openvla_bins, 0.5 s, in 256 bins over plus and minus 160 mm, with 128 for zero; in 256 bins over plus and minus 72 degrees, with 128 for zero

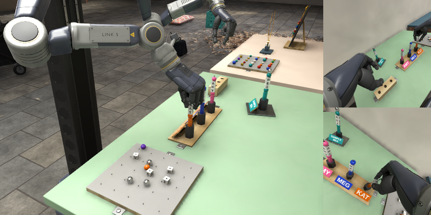R 90 -8 829, 5 82 58, 91 20 -37, 3, tips 15 33 125, 16 59 126, 6 43 72, -10 40 63, -22 39 57. L 241 -277 1131, -21 97 11, -63 -22 74, 18, tips 15 -23 124, 15 -71 126, 6 -43 74, -10 -40 66, -21 -39 59. Base. Camera 487, 0 -88 -47

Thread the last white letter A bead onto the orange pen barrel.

128 128 128 128 128 128 25 128 122 129 127 134 128 128 128 128 128 128 128 128 128 128 128 128 128 128 128 128 48 128 128 128 128 128 128 128 128 128 128 128 128 128 128 128 128 128 128
